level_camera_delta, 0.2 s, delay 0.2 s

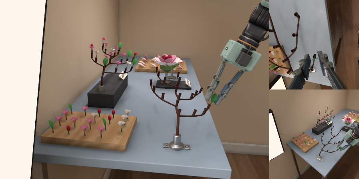R 265 281 782, -43 90 1, 90 43 -6, 24. Base. Camera 401, 0 31 95, 100 -1 0

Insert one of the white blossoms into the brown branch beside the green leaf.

R502495501500500500511 B500500500
